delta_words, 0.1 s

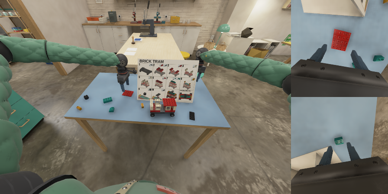R 418 475 711, -5 97 -24, 98 0 -21, 46. L -158 471 610, 0 100 0, -24 0 -97, 78. Base. Head 6 43. Camera 540, 0 69 72, 100 0 0

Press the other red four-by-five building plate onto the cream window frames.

R right 0 L down 3 tipaway 0 B500500500
